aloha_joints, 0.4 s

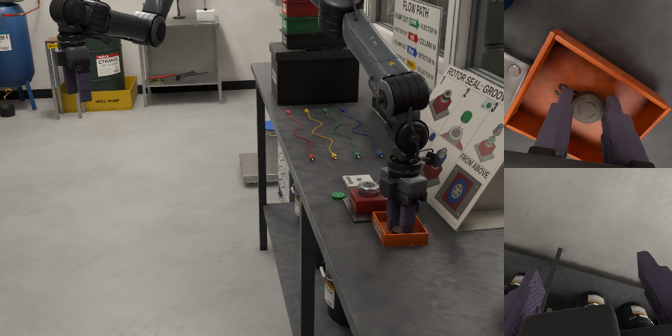R joints 34 -15 -33 74 20 -111 17, 533 44 223, 0 0 -100, 0 -100 0, 94. L joints 7 64 -25 15 -61 8 15, 133 797 18, 0 0 -100, 16 99 0, 30. Torso joints 757. Base. Camera 1019 1577 602, -52 -78 -36, -83 56 -2
[0.125, 1.124, -0.436, 0.260, -1.061, 0.146, 0.265, 0.32, 0.590, -0.259, -0.574, 1.295, 0.343, -1.942, 0.291, 1.00, 0.757, 0.000, 0.000, 0.000]

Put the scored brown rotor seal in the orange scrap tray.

[0.126, 1.123, -0.443, 0.261, -1.058, 0.148, 0.268, 0.45, 0.589, -0.259, -0.573, 1.294, 0.343, -1.941, 0.291, 1.00, 0.757, 0.000, 0.000, 0.000]
